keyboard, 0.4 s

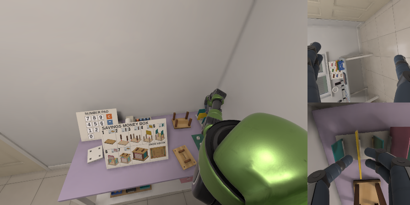R 473 712 740, 9 100 0, 13 -1 -99, 21, tips 0 -19 146, 12 19 147, -12 19 146. L -638 633 -28, -85 44 29, 42 90 -15, 126, tips 0 75 145, 12 -74 147, -12 -74 147. Base. Head -35 40. Camera 834, 0 64 77, 100 0 0

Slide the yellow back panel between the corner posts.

R> a1 f23 w2
